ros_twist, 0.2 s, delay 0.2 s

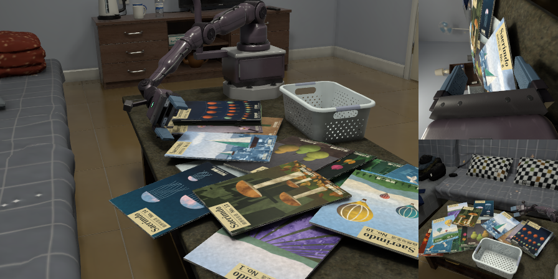R 480 -439 84, 93 20 -32, -23 -38 -90, 94. Camera 1714 -707 503, -90 27 -35, 30 95 -3

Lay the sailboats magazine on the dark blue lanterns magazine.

twist: {linear: {x: 0.003, y: 0.009, z: -0.045}, angular: {x: 0.00, y: 0.00, z: 0.00}}
gripper: {position: 0.094}
